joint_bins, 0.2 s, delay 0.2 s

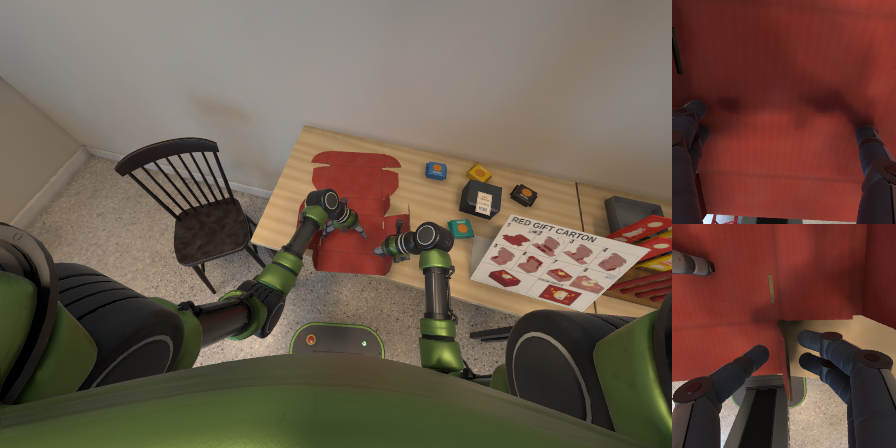R joints 1 -14 111 40 -90 89, 403 -157 867, 14 0 -99, -1 -100 0, 26, tips 0 -22 145, 12 21 147, -12 21 146. L joints -20 9 78 39 -75 103, 492 0 816, 1 0 -100, -1 -100 0, 126, tips 0 75 146, 12 -75 146, -12 -75 146. Torso joints 715. Base. Camera 92 4 1700, 45 3 -89, 7 -100 0

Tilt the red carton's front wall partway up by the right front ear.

128 128 128 128 128 128 37 128 131 128 128 124 128 128 125 128 128 128 128 128 128 128 239 128 128 128 128 128 128 128 128 128 128 128 128 128
